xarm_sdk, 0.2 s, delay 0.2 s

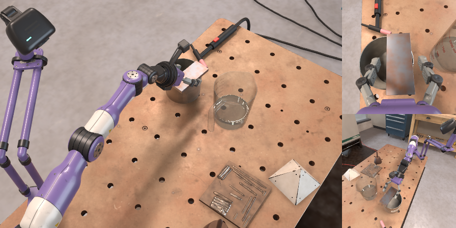R 393 490 106, 58 48 -65, 64 -77 0, 70. Camera 263 -277 1001, 6 58 -82, 99 -12 -1
arm.set_servo_cartesian([392.5, 489.7, 106.4, 179.8, -49.1, 40.1])
arm.set_gripper_position(724)

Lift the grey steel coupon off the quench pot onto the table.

arm.set_servo_cartesian([392.3, 489.6, 105.4, 179.8, -49.1, 40.1])
arm.set_gripper_position(309)
